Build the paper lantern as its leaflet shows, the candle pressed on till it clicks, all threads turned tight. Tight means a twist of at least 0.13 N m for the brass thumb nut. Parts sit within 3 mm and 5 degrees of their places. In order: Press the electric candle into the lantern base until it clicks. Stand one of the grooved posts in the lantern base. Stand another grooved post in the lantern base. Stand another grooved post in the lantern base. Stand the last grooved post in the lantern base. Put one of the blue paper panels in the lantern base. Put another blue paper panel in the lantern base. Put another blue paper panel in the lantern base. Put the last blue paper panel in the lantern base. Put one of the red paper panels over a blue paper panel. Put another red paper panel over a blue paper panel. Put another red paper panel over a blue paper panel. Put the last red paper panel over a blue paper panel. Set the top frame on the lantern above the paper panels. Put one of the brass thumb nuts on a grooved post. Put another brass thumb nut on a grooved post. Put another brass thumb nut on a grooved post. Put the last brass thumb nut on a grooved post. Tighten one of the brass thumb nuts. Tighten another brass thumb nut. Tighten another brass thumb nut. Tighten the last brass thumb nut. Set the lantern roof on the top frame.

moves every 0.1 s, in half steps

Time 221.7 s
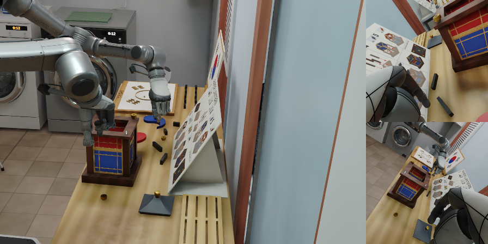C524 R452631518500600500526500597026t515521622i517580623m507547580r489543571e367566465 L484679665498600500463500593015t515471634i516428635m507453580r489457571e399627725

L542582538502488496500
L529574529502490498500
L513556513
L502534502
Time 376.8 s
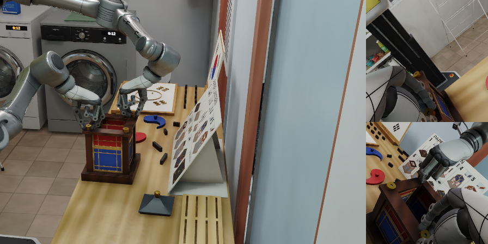C524 R432658596500600500594500533010t516537634i526562635m507564636r489547560e385629504 L465658623500600500600500492009t516462634i526438635m507437635r489453560e439586683

R496500498498494500500t500501500i500501500m500501500 L498496498500494500500t500501500i500499500m500499500
R498500498500488500500t500499500 L498498498500488500500t500501500
R498500498500478500500i499500499m500501499 L498498500500478500500t500501499m500499499
R498498498500458500500t500498500i499501500 L498496502500458500500t500501500i500499500
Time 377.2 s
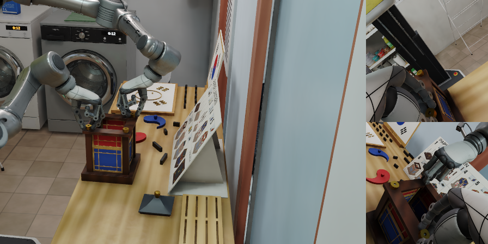C524 R432657596500600500592500540013t516536634i527564636m507565636r489547560e386626501 L465657623500600500600500499013t516464634i526436635m507435635r489453560e439587685

R498496500500438500500t499496500i499503500m500504500 L498496502500438498500t499503500i500497500m500496500
R498496500500416500500t499495500i499507500m500506500r500498504e527402441 L498498502500418498500t499505500i500494500m500495500r500502504e486504577
R498500500502402502500i500507499r500497507 L498500502498402500500t499504500i499494499r500501506
R500500498502396504500i500503500m500502500r500497507 L498500504496396500500i499496500r500501506e469504604
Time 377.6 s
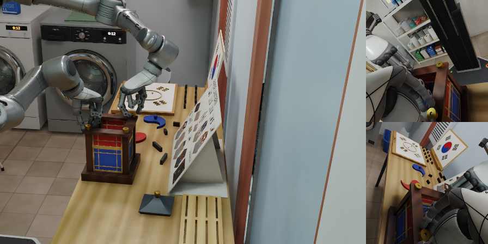C524 R432657595501600498550501586024t515531634i525571636m507571635r489545564e392607491 L465656623501600501582499558022t515469634i526430635m507430635r489455564e436588700

R500498498502396502500r500499506 L498502504496396500500i500499500r500501506
R502498498502400502500m500499500r500500504e577380524 L498502504498398500500r500502505
R502498498500402502500r500500503 L496502504498400498500i500501500
R500496502500402504500 L494502502498402498500e457520568
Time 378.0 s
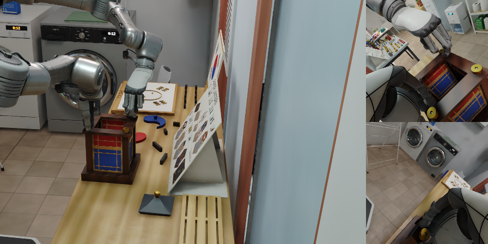C524 R432657595502600499485501599024t515531634i525571636m507571636r489544570e407583494 L466656623500600502527498596024t515469634i526429635m507430635r489456570e428587719

R498496504500402504500 L492502498496404498500r500500501e442582549
R498498504500402504500 L494502498496402498500e435614527
R498500502498398504500 L496502500498398496500
R498502502498394502500 L496504500500396496500
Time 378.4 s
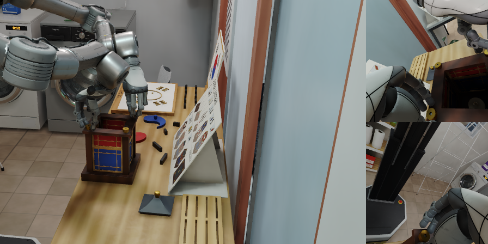C524 R432657595501600500422501563024t515531634i525571636m507571635r489544571e419581510 L465656623498600501454499589024t515470634i526430635m507430635r489457571e416606725

R498506502498400502500 L498508498500400496500
R498504502498436502500 L498506498500434496500
R498502502498474500500
R498502500 L496502498502496498500
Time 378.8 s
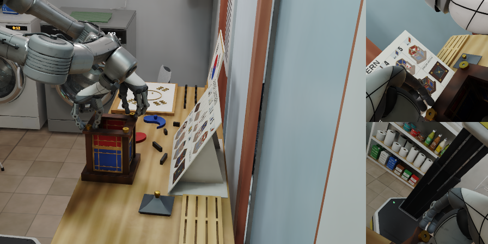C524 R432657596500600501400500508024t515531634i525571636m507571635r489544571e424582522 L465657623500600499412500548024t515470634i526430635m507430635r489457571e411619718

R498502500498500500500
Rt500501500i500497500m500498500 L498502500
R498502502498502500500t501504500i500493500m500495500 L500502502502502500500t501496500i500504500m500504500
R498502502498504500500m500495500 L498504500502504500500
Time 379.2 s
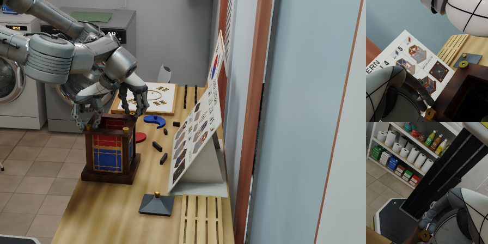C524 R432658596500600500400500508022t515531634i525570636m507570635r489544571e425582523 L465657623500600500412500548024t515469634i526430635m507430635r489457571e411619718

R500500502500508500500t501504500i500494499m500495500 L498502500500508500500i500504500
R498500500500514500500t501504500m500496500 L498500500500514500500t500497500i500504500m500504500
R498502500500534498500t501504500 L498500500500532500500t500497500i500504500
R498502500500554498500t501508498i499494499m500496498r500500499e480500455 L498502500500554500500m500503500
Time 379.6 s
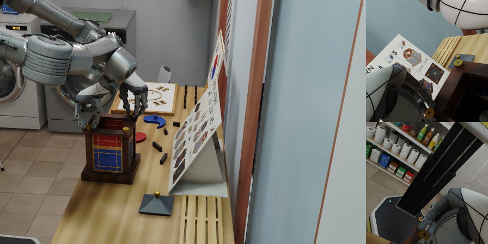C524 R432658596500600499403500523012t516535635i526564636m507564636r489544571e423582520 L465657623500600500420500560014t516465634i526435636m507436635r489457571e412616721

R498502498502576500500t502518494i498490497m500492496r500500497 L498502500500578500500t500495499i499503499m500501499
R498502498502596500500t502523491i497487495m499490495e454496416 L498500500500596500500t502481493i498509496m499508496r500500497
R498502498502602498500t501518493i498490496m499493497r500500497 L500500502498602502500t503469486i497515494m499513493e552396501
R496502498502600498500t501514495i498492497m500495498r500500497 L502500502498600502500t503472487i498513494r500500497
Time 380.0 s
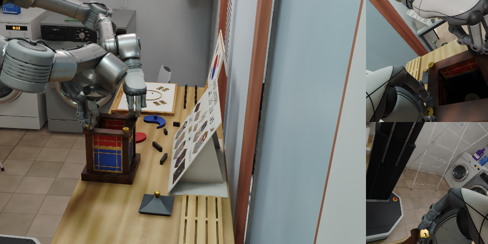C524 R432658596500600498438501578008t516538634i526563635m506562635r489544568e415581504 L465658623501600502475499597008t517462633i525437635m506438634r489456569e420598725

R498502498502600498500t501512495m500496498r500500497 L502498502498600502500t502473489i498514495r500500497
R496502498502600498500t500512496m500497498r500501497e429554435 L502498500500600502500t502474489m500512495r500500497
R494502500504602498500t500512496m500496498r500501497e413602446 L500498498500602502500t502476490r500500497
R494502500504604496500t501515495r500501497 L498498496500604502500t501478491m500511496r500499497
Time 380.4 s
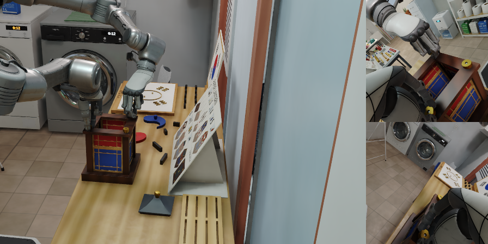C524 R432658596499600498500502600009t516537634i526562635m506562634r489544564e401591491 L465658624501600501540499592007t517460633i527436635m506437634r489456566e430590713

R494502502502604496500t501517494i498491496m500494497r500501497 L498498498502606502500t501481492i497513495m500510495r500499497
R494502502500606496500t501517494 L496498498502606502500t500483493i497511496m500508496r500499497
R496502502500606496500t501517494r500501498 L498498498502606502500t500485494i497510496r500499497
R496500502500606496500t501518493i498489496m500493497r500501499 L498498498502606500500t500485495i497509497m499506497
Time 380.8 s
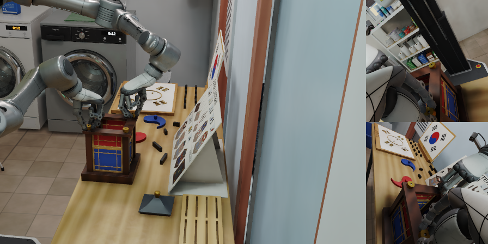C524 R432658596499600500578501563009t516538633i525563635m506562634r489546561e388618495 L465658623500600499597500525008t517462633i526437635m507438634r489455562e437590691

R496500502498574496500t501520493i498488496m500492497 L498498500504574500500t500485495r500499499e513484431
R496500502498532498500t501520493 L498498500504532500500t500484494m500507497r500499499
Rt501520493 Lt500483494
R498500502t500518493m500493496 Lt500483494i498510496m500507497
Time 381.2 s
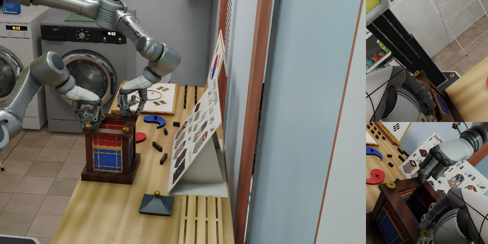C524 R432658596500600501594500533008t517538633i526563635m507562635r489546560e386628504 L465658623500600500600500492009t517462633i526436635m507438634r489454560e439588683

Rt500516494i498489496m500494497 Lt500482494i498511496
Rt500515495i498490497 Lt500482494
Rt500514495i498491497m500495498 Lt500482494
R498498504t500514495 Lt500483494
Rt500513496 Lt500484494i498510496
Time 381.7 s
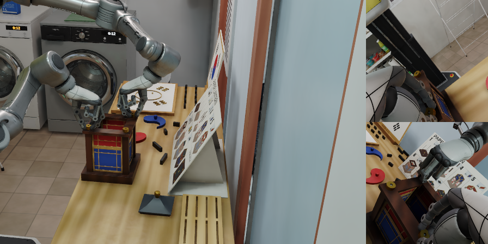C524 R432658596500600500594500533009t516537634i526562635m507562635r489546560e386628504 L465658623500600501600500492008t517462634i526437635m506438634r489454560e439588682

Rt500513496i498492497 Lt499485494
Rt500513495m500496498 Lt499485494
Rt500513495 Lt499485494
Rt499511497i498494498m500497499 Lt499483494
Rt500507498i499496499m500498499 Lt499489496i498507498m500505498
R496500502500498500500t500502500i500499500m500499500 L498498500500498500500t500497499i500502499m500501499
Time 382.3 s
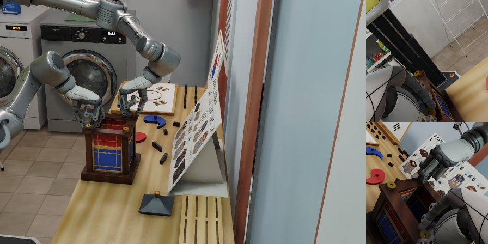C524 R432658596500600500594500533010t516536634i526562635m507562635r489546560e386629504 L465658623500600501600500492009t517462633i526437635m506438634r489454560e439588682

R496500504500494500500t500500499i501500500m500501500 L498498500500494500500t500501500i500499500m500499500
R496498504500488500500t500499500i500501500 L498498500498488500500
R496498502500478500500m500501500 L496496502498478500500t500501500i500499500m500499500
R496498500500458500500t500499500i500502500m500501500 L496496502500460500500t500501500
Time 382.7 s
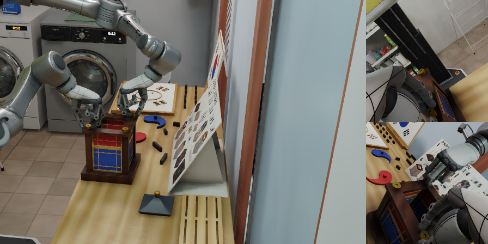C524 R432657597500600500589500546014t516535634i526564636m507565635r489546560e387626502 L465657623500600500600500506013t516464634i526434635m506436635r489454560e439588685

R496498500500438500500t500497500i500504500m500503499 L498496502500438500500t499503500i500497500m500496500
R498498500500418500500t499495500i500507500m500506499r500498504e527404443 L498498502500416498500t499504500i500496500e484506577
R500500498500402502500t499496500r500499506 L498500504500402498500
R500500498500396502500t500499501i499503500r500499506 L498502504498396500500m500498500r500502504
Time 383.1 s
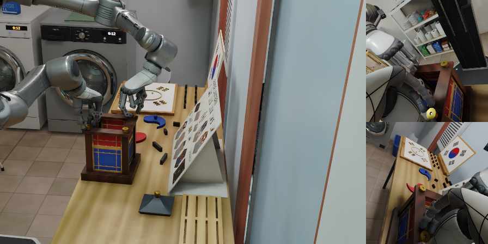C524 R431657597500600498550501586024t515530634i527570636m507570635r489545564e393607491 L465656623501600502582498558020t516468634i526431635m506432635r489454560e435589700

R502498498502396502500m500500501r500499506 L496502504496396500500i499499500m500498500r500501506e463506600
R504498498502398504500r500499505e577378522 L496502504496396498500m500498501r500501506
R504498498500402504500r500499504 L496502504498398498500r500501506
R500498500500402502500 L494502502498402498500t500501501r500501505e455530564
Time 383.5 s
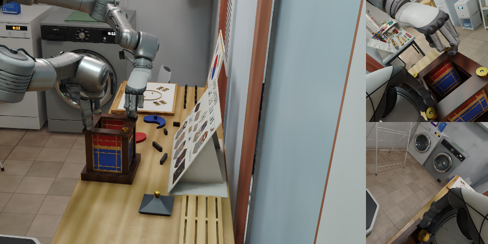C524 R432657596502600499467502594023t515531635i526570636m507570636r489544571e408583495 L465657624500600503508497600023t515469634i525430635m506430635r489456568e427589719

R498498500500400504500 L494502500496402498500m501499500r500501504e446566549
R498498502500398504500 L494500498496398498500
R498500502498396504500 L494502498498396496500
R498504502496394502500 L496506498498396496500
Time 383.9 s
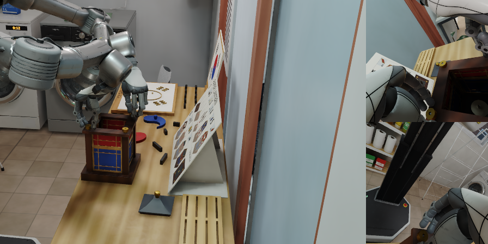C524 R432657596501600501410500544023t515531635i526570636m507570636r489544571e420581511 L465657623499600501436499577024t515469635i525430635m507429635r489457571e416606725

R498506502496402502500 L498508498498402496500
R500504500498440502500 L498506498500438496500
R498502498498478500500
R498502498 L496502498502496498500
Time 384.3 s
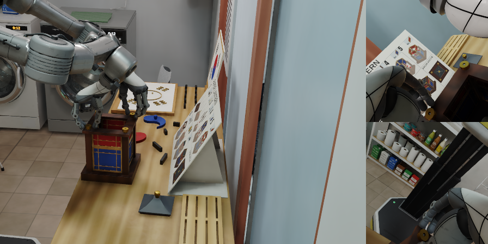C524 R432657597500600501400500508023t515531635i526570636m507570636r489544571e425582523 L465657623500600499412500548024t515469635i525430635m507429635r489457571e412619719

hold
hold
hold
hold
L500502498
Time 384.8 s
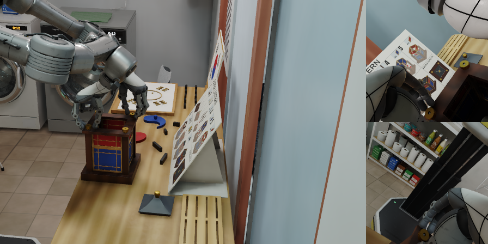C524 R432658597500600500400500508023t515531635i526570636m507570636r489544571e425582523 L465657623500600500412500548024t515469635i525430635m507429635r489457571e412619719

R498502498
L498502500
hold
hold
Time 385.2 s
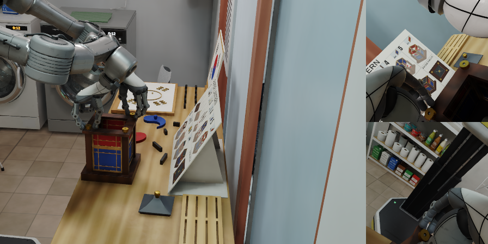C524 R432658596500600500400500508023t515531635i526570636m507570636r489544571e425582523 L465658623500600500412500548024t515469635i525430635m507429635r489457571e412619718

R496500498500502500500t501503500i500498500m500498500 L498500500500502500500t500497500i500501500m500502500
R498500498500504500500t501507500i500494500m500495500 L496500500500506500500t501494500i500505500m500505500
R498502500500508500500m500494500 L496500500500510500500t501494500m500505500
R498502500500516500500t501505500i500494500m500494500e498496492 L498502500500516500500t501494500i500505500m500505500
